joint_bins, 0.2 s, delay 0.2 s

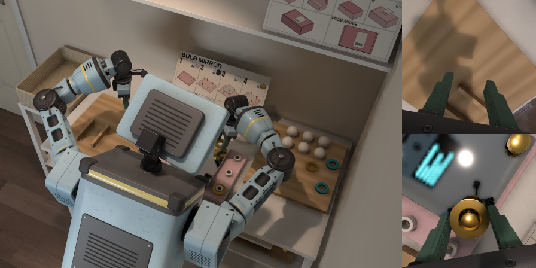R joints 130 23 -91 79 -71 89 105, 561 -78 87, -17 18 -97, 75 66 -1, 51. L joints 136 56 -81 97 99 -107 -18, 524 337 173, 1 0 -100, -87 -49 -1, 43. Torso joints 285. Base. Camera -596 -493 1470, 62 27 -74, 42 -91 2

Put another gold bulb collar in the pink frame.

128 103 126 109 126 119 159 94 127 128 128 128 128 129 128 99 130 128 128 128
